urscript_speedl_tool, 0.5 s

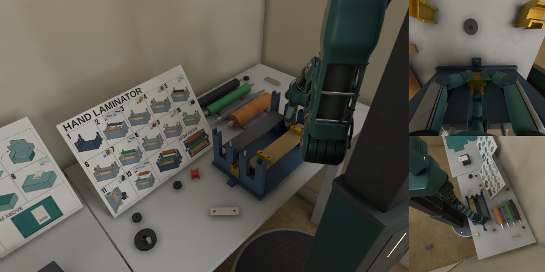R 272 637 770, -3 100 -4, 19 -3 -98, 25, tips 0 -16 152, 14 8 152, -25 15 154. Base. Camera 695, -5 66 75, 100 7 0

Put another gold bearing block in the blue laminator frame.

speedl(in_tool([0.000, 0.001, 0.002, 0.00, 0.00, 0.00]), a=5)
rq_move(184)
set_thumb([0.000, -0.014, 0.004])
set_index([0.022, 0.015, 0.007])
set_middle([-0.062, 0.035, 0.017])
set_base([0.000, 0.000, 0.000])
